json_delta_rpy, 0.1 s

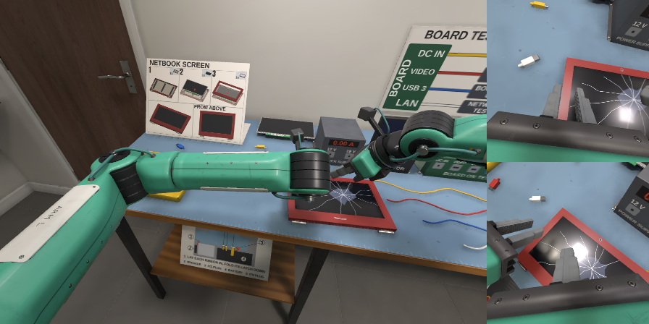R 560 -237 950, 44 41 -80, 68 -73 0, 0. L 567 -134 910, 66 -9 -74, -13 -99 0, 23. Base. Head 0 38. Camera 142 -1 1312, 79 1 -61, 1 -100 0

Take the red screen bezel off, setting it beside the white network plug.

{"left": {"grip": 0.33}}
